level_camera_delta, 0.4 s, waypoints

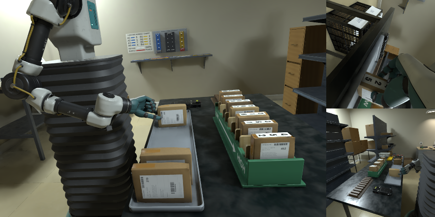R -44 290 806, 91 41 -7, 8 0 100, 19, tips 15 22 124, 15 68 125, 6 44 71, -10 40 63, -21 39 57. Base. Camera 1093, -3 31 95, 100 9 0

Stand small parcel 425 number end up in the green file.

R520463498501500505485t500511498i501490498m500500495r500500495l501501497 B500500500
